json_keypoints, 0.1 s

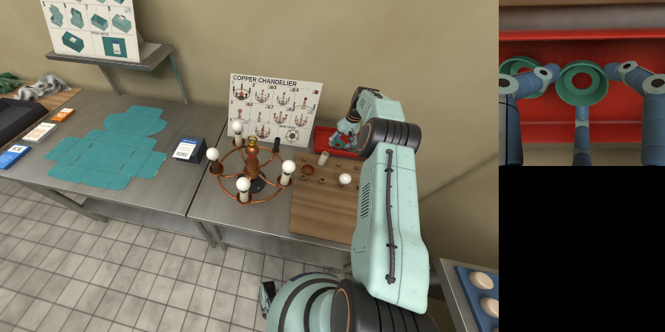R 631 -281 886, 0 0 -100, 73 68 0, 51, tips 0 -34 146, 30 17 146, -28 17 146. Base. Head -4 54. Camera 43 205 1547, 59 -4 -81, -7 -100 0
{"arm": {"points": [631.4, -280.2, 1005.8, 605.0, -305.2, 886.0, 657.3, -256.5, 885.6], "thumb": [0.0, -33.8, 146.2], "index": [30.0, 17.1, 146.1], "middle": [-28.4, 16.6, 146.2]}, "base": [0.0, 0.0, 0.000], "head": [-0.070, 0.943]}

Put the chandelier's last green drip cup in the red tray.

{"arm": {"points": [631.2, -280.2, 990.8, 610.3, -300.2, 870.9, 652.0, -261.4, 870.7], "thumb": [0.0, -23.5, 143.3], "index": [16.8, 8.5, 141.2], "middle": [-14.1, 8.8, 141.7]}, "base": [-0.1, 0.0, 0.000]}
